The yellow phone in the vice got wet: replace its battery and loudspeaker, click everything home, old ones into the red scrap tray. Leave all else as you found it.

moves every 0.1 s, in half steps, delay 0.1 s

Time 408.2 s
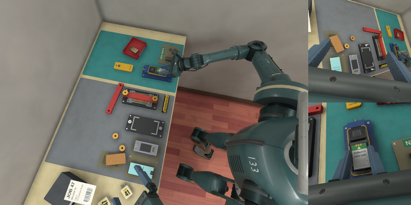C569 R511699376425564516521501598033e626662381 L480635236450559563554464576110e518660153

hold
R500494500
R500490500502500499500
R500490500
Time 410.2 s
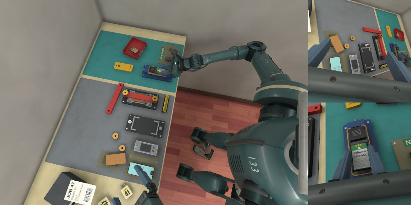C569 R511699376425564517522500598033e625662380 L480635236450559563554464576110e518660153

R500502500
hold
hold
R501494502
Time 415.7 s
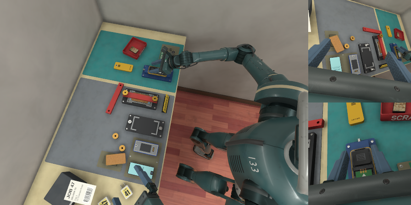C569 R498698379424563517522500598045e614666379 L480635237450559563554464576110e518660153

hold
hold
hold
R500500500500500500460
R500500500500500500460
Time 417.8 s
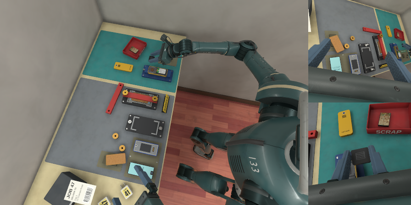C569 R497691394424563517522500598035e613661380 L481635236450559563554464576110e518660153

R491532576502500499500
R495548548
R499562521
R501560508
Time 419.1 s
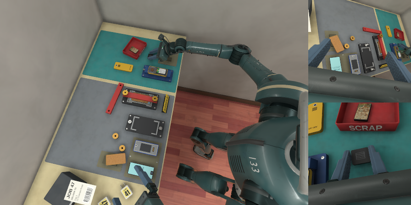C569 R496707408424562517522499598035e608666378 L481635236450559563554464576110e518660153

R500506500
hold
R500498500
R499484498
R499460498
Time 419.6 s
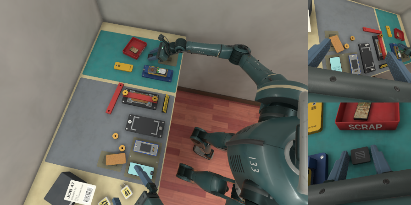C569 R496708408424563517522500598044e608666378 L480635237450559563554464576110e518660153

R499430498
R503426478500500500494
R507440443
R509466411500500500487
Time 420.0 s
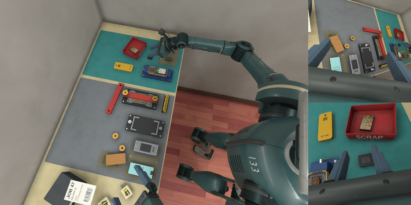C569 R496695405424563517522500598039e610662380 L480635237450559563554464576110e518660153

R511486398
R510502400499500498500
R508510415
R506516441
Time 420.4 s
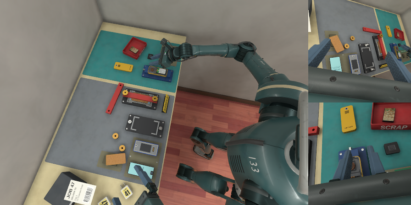C569 R498692384425563517522499598031e613663380 L480635237450559563554464576110e518660153

R503518472
R501516491
hold
hold
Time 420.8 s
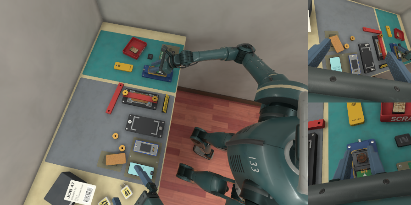C569 R498696379425564517522499598031e613665379 L480635237450559563554464576110e518660153

hold
R498506501
R499512503e501498502
R498518501
R499518503
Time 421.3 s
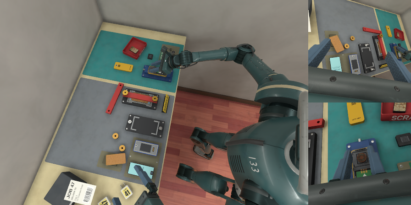C569 R498697379425564517521500598031e613665379 L480635237450559563554464576110e518660153

R500516500498500501500
R500510500
R500504500
hold
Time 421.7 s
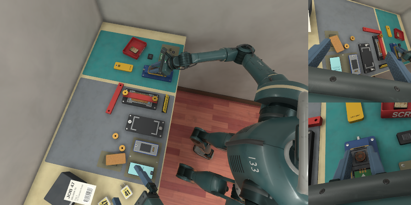C569 R498700379424563517522500598031e613666379 L480635236450559563554464576110e518660153

hold
R500502500
R500498500
R500496500500500500500
hold
R500496500
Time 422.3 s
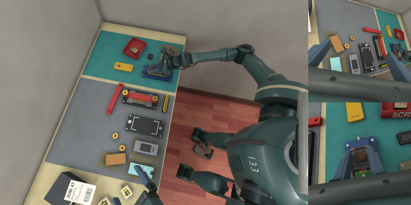C569 R498699379424563517522500598031e613666379 L480635237450559563554464576110e518660153

R500498500500500500469
hold
hold
hold
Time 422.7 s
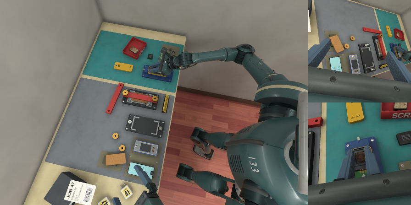C569 R498699379424563517522500598019e613666379 L480635237450559563554464576110e518660153

hold
hold
R500490500
R500480500
R500470500
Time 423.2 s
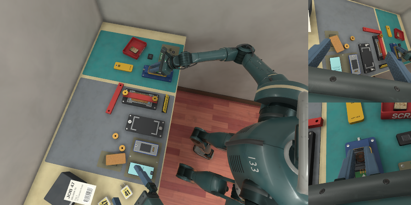C569 R498698379424563517522500598019e613666379 L480635237450559563554464576110e518660153

R499470503
R490468516500504500500
R481468531500508500500
R463480560501516502500
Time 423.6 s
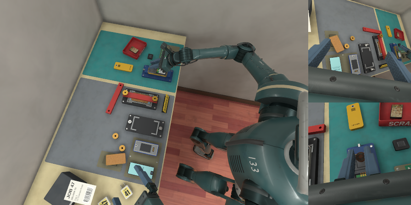C569 R497691381425563518523500597019e612664380 L480635237450559563554464576110e518660153

R449498584503522501500
R443508596503526501500
R444508598503528501500
R444506598503528501500
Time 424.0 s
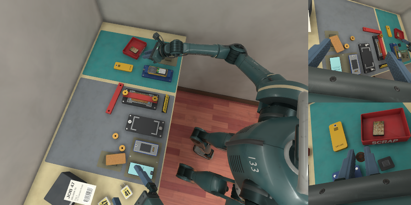C569 R487691398428563530538500592019e602664377 L480635237450559563554464576110e518660153

R443506596503526501500
R450506586503522501500
R461506567503518503500
R478510541503512501500
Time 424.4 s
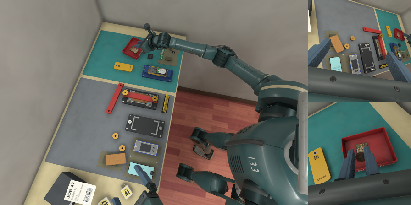C569 R476692417434562542553500585019e585662371 L480635237450559563554464576110e518660153

R491512518
R499510504500502500500
R500504500
hold
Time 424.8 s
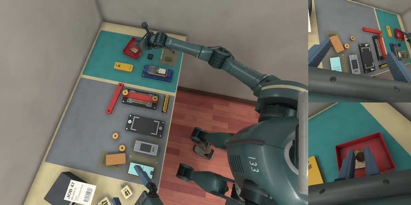C569 R474694421435561545557499582019e579661368 L480635237450559563554464576110e518660153

hold
R501504510
R506508523
R509520535499500503500
R511530541
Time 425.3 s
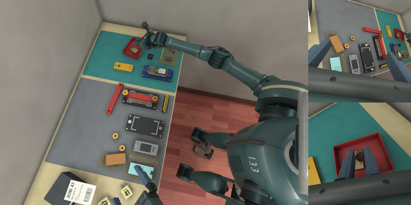C569 R475695423435561545557499582019e579661368 L480635236450559563554464576110e518660153

R509544529
R504546511
R501540502
R501528502
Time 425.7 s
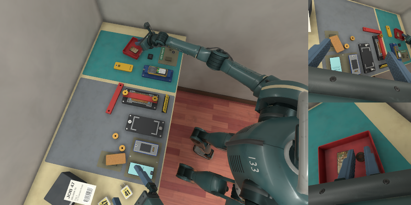C569 R477703429434561545557500582019e577662366 L480635237450559563554464576110e518660153

R500518500
R499514498
hold
hold
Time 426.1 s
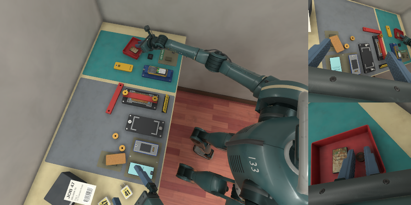C569 R477706429434560545557500582019e576663365 L481635236450559563554464576110e518660153

hold
R500508500499498498510
R500508500499498498506
R500504500
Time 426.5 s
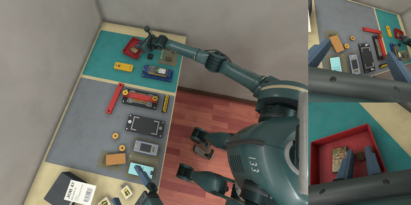C569 R477707429434560545556500583027e575663364 L480635236450559563554464576110e518660153

hold
R502496499
R500484500
R503460501
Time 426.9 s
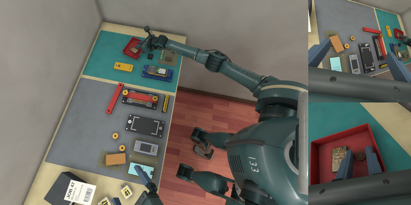C569 R477707429434561545556500583025e576663365 L480635237450559563554464576110e518660153

R504434501
R524430496500496500505
R555446488500490500500
R587472484499484498505
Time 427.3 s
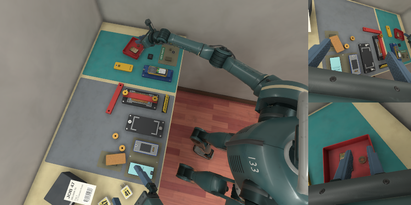C569 R480695428433561544555500584030e581661369 L480635236450559563554464576110e518660153

R602490477497480497500
R610498475497478497505
R610502475499476498500e632478531
R610504475499476498500
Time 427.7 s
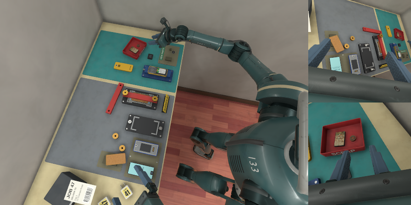C569 R501692423429562534543500590039e606662379 L480635237450559563554464576110e518660153

R610504475497478499500
R606506476497478499500
R602514477499476498500
R580528482499482498503
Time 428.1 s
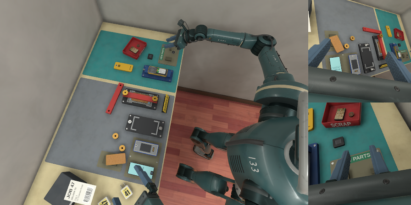C569 R523692418425563522528499596039e631654382 L480635237450559563554464576110e518660153

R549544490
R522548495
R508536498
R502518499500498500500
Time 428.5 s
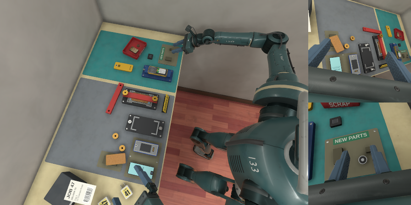C569 R532700416425563518522499598042e641648381 L480635237450559563554464576110e518660153

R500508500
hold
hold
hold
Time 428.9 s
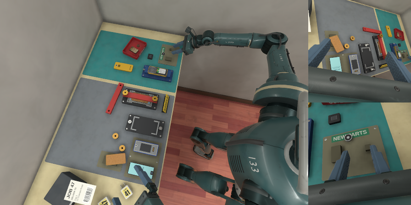C569 R532702416425563517521499598042e641649381 L480635237450559563554464576110e518660153

R500490500
R496478499
R479466499500504500500
R460464492500508500500
R437478487500510500500
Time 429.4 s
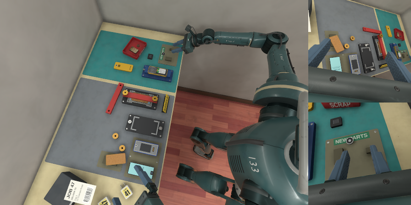C569 R530698416425563518522499597042e640649381 L481635236450559563554464576110e518660153

R426498486500512500500
R440522490500510500500
R467536494
R489532497
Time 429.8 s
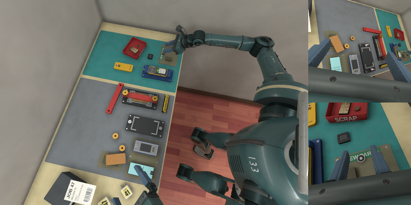C569 R517697413426564523529500596042e629657382 L480635236450559563554464576110e518660153

R497520499
R500508500
hold
hold
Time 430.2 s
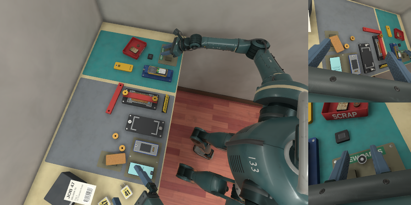C569 R516702413426563523530499595042e628659381 L480635237450559563554464576110e518660153

hold
R500508500500500500488
R501516502
R500524500
R502524499
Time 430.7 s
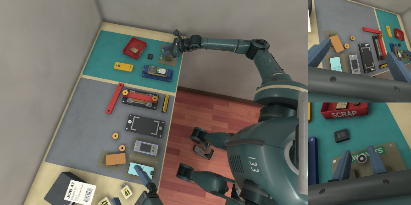C569 R516704413426563523530499595030e627660381 L480635236450559563554464576110e518660153

R502520499498500501500
R501514502
hold
hold
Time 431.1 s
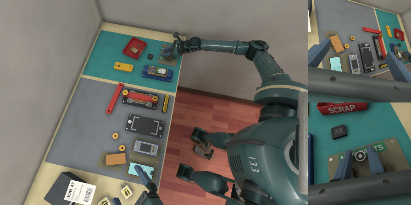C569 R516707413426563523530500595029e627661381 L481635236450559563554464576110e518660153

hold
R500504500
R500500500
R500498500
R500496500
hold
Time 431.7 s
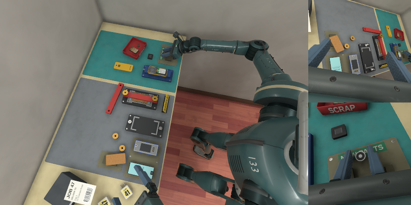C569 R516707413426563523530500595030e627661381 L480635237450559563554464576110e518660153

R501496502
R500498500500500500470
hold
hold
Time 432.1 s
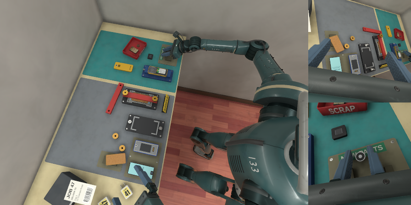C569 R516706413426563523530500595026e627660381 L480635237450559563554464576110e518660153

hold
hold
hold
R500488500
R500474500
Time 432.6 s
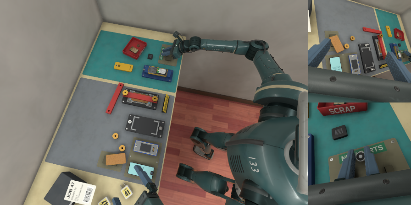C569 R516706413426563523530500595019e627660381 L480635237450559563554464576110e518660153

R497448499
R494436487
R481442462500498500500
R466460433500496500500e480498502
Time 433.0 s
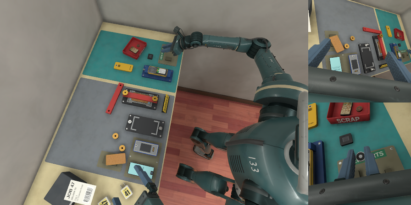C569 R515696411426563523530500595019e628658382 L480635237450559563554464576110e518660153

R455482414502494499500
R453492406502492499500
R452500404500492500500
R453502408500492500500
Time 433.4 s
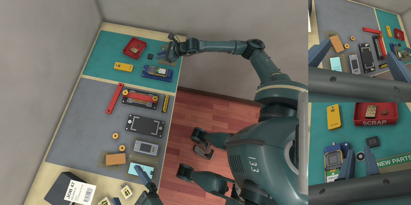C569 R506692393425564520525499597019e622660381 L480635237450559563554464576110e518660153

R463512424500494500500
R474522447500496500500
R487524473
R495520491
